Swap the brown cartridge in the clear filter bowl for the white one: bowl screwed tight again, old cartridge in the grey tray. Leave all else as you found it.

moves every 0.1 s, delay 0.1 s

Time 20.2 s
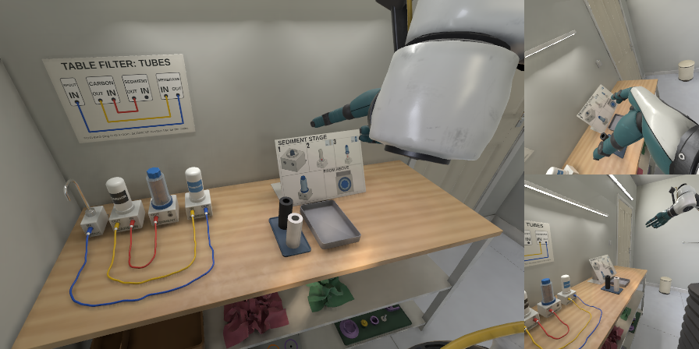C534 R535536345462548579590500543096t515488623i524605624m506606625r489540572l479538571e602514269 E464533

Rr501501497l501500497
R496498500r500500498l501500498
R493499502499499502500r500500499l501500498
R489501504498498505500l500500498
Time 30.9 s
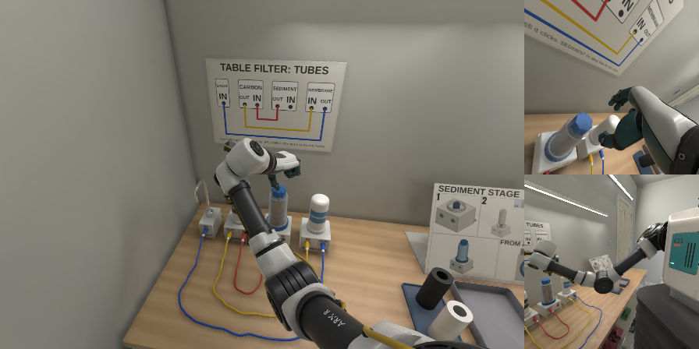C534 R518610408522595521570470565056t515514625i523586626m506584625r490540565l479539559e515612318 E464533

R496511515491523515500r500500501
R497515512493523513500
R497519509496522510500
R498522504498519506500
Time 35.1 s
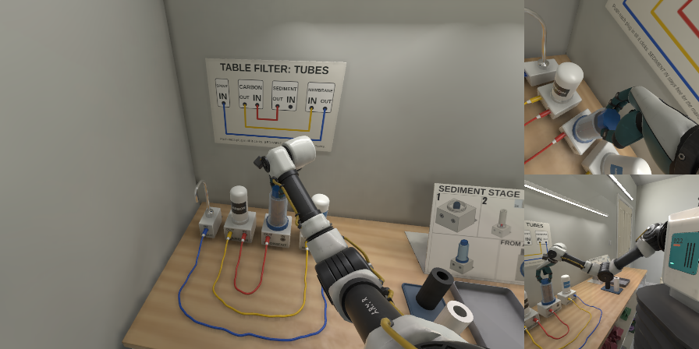C534 R514626415501600500465500594035t515522624i525571625m506573625r490540559l479540554e541610322 E464533

R501497499500450501500
R501497499500453501500
R501498500500456500500t504542482m499478492r499501499l500501499
R501497500500464500500
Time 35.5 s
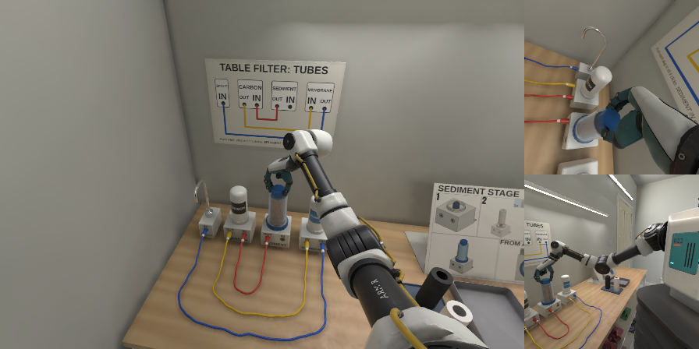C534 R514626415501600500414500551035t514522624i525571625m506573625r490541557l479540552e545600328 E464533

R500497500500472501500
R500497500500478501500r500502499l500501499
R500497499500485500500
hold
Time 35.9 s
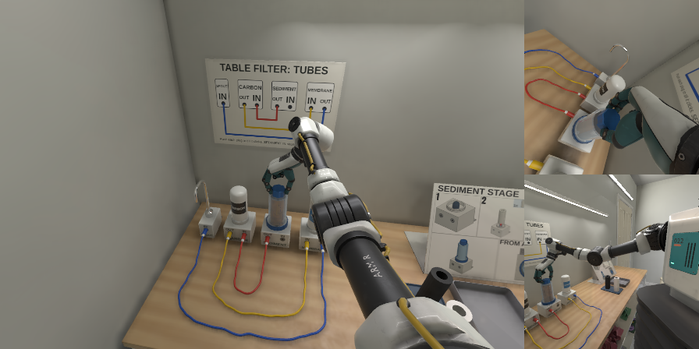C534 R514626416500600501401500516035t516522624i525571625m506572625r490542556l478542551e537586335 E464533

hold
hold
R500498498500500500500
hold
hold
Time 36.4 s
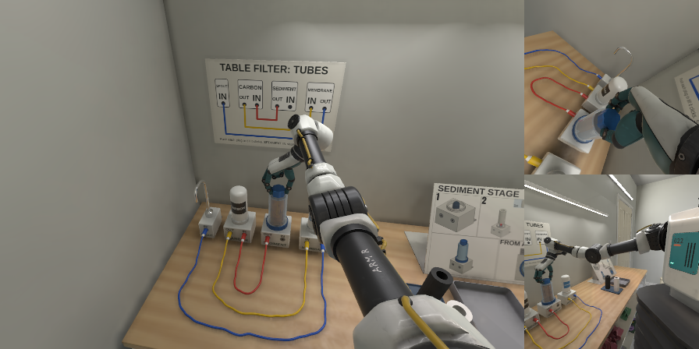C534 R514626416500600501401500512035t516522624i525571625m505572625r490543556l478542551e535582337 E464533

hold
Rt501533488i497483495m500483494
R499498499499502500500t500512498i499494499m500494499
R499498499499507500500t500499500i500501500m500501500
R499498499500512500500t500497500i500503500m500503500
R500498499500521500500t500496500i500505500m500505500
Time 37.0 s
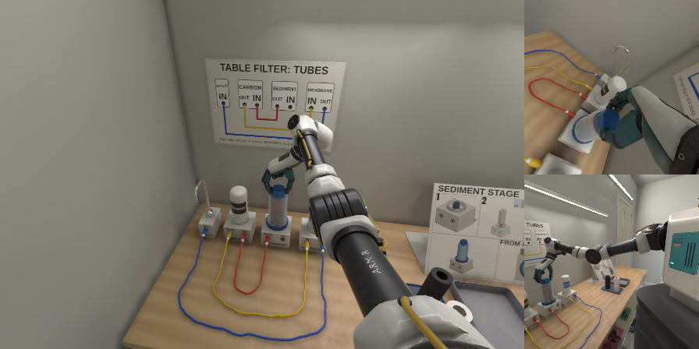C534 R514626416500600501402500519040t516518625i525573626m506574625r490543556l478542551e537586335 E464533

R500498498500528500500t499492500i499510500m500510500r500498504l500498504
R500498497500536500500i499509499m500506500r500499504l500499503
R500498496500543501500t499497500i499504500m500502500r500498507l501498506
R499498497500549501500t499501500i500499500l500500503
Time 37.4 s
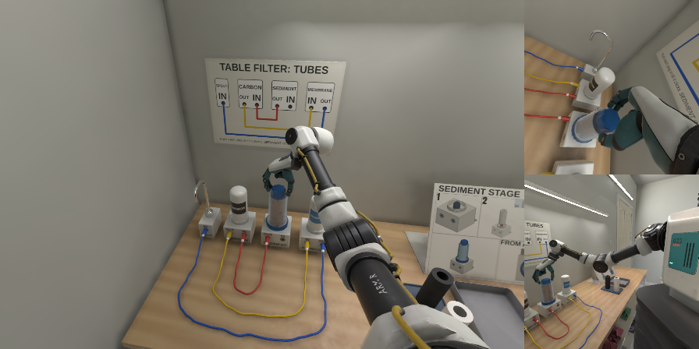C534 R514626415501600500421501561055t515511625i524582625m506581625r490541560l478541554e546601327 E464533

R499498498500553500500r500500504l500500503
R498498499500554500500r500500502l500500502
R498498499500555500500t500501500r500500502
R499498499500556500500
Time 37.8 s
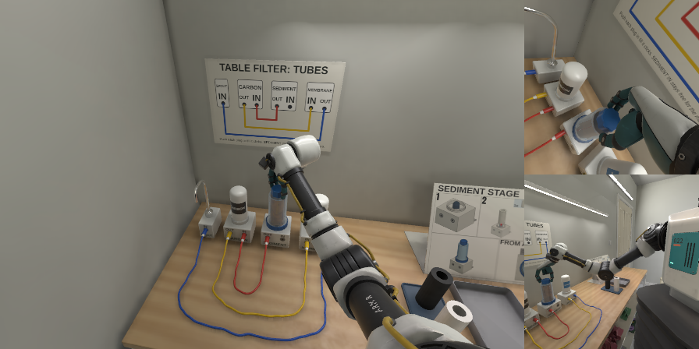C534 R514625415500600500473500596052t515513625i524580626m506580625r490541564l478540558e543609322 E464533

R499498499500556499500r500500502l500500501
R499498498500556499500
R499498498499556499500
R499498498499553499500l501499501
